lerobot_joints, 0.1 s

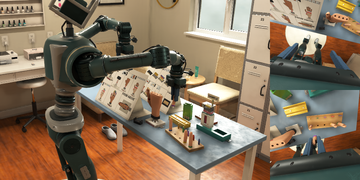R joints 104 32 -115 84 104 -74 38, 523 -180 220, -1 0 -100, 15 -99 0, 15. L joints 111 30 -89 118 -68 91 -79, 336 65 356, 0 0 -100, 21 -98 0, 110. Torso joints 495. Base. Camera -262 -1443 806, 38 86 -35, 92 -40 1
{"right_j1.pos": 103.9, "right_j2.pos": 32.4, "right_j3.pos": -115.4, "right_j4.pos": 84.4, "right_j5.pos": 104.4, "right_j6.pos": -74.4, "right_j7.pos": 38.5, "right_grip.pos": 14, "left_j1.pos": 111.0, "left_j2.pos": 29.5, "left_j3.pos": -89.3, "left_j4.pos": 117.9, "left_j5.pos": -68.5, "left_j6.pos": 91.2, "left_j7.pos": -79.0, "left_grip.pos": 100, "t1.pos": 494.9, "forward.pos": 0.0, "left.pos": 0.0, "turn_left.pos": 0.0}

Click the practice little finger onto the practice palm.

{"right_j1.pos": 106.4, "right_j2.pos": 29.7, "right_j3.pos": -115.8, "right_j4.pos": 84.3, "right_j5.pos": 107.6, "right_j6.pos": -75.1, "right_j7.pos": 55.0, "right_grip.pos": 0, "left_j1.pos": 111.0, "left_j2.pos": 29.5, "left_j3.pos": -89.2, "left_j4.pos": 117.9, "left_j5.pos": -68.5, "left_j6.pos": 91.2, "left_j7.pos": -79.0, "left_grip.pos": 100, "t1.pos": 494.7, "forward.pos": 0.2, "left.pos": 0.0, "turn_left.pos": 0.0}
